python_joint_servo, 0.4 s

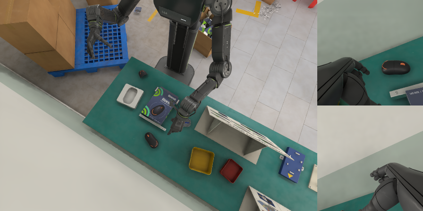R joints 11 34 13 128 59 -64 67, 511 -227 1133, 36 86 -36, 92 -38 3, 81, tips 13 -10 103, 18 89 104, 3 90 105, -11 90 102, -24 88 86. L joints 41 31 -31 76 35 -61 37, 658 247 902, 7 -25 -97, -98 -21 -2, 50, tips 13 3 104, 13 -82 105, 5 -37 62, -8 -34 55, -18 -33 50. Torso joints 764. Base. Camera 816 259 1776, -27 -14 -95, -46 89 -1
right.servo_j([0.194, 0.587, 0.220, 2.226, 1.031, -1.126, 1.167])
right.gripper.move(0.081)
right.move_thumb(0.013, -0.010, 0.103)
right.move_index(0.018, 0.089, 0.104)
right.move_middle(0.003, 0.090, 0.105)
right.move_ring(-0.011, 0.090, 0.102)
right.move_little(-0.024, 0.088, 0.086)
left.servo_j([0.709, 0.543, -0.548, 1.329, 0.606, -1.063, 0.639])
left.gripper.move(0.050)
left.move_thumb(0.013, 0.003, 0.104)
left.move_index(0.013, -0.082, 0.105)
left.move_middle(0.005, -0.037, 0.062)
left.move_ring(-0.008, -0.034, 0.055)
left.move_little(-0.018, -0.033, 0.050)
torso.move(0.764)
base.move(0.000, 0.000, 0.000)

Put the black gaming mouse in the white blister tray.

right.servo_j([0.186, 0.587, 0.227, 2.230, 1.035, -1.125, 1.165])
left.servo_j([0.706, 0.544, -0.547, 1.339, 0.603, -1.067, 0.644])
left.move_thumb(0.012, 0.004, 0.104)
left.move_little(-0.017, -0.033, 0.049)
base.move(0.035, 0.057, -0.191)
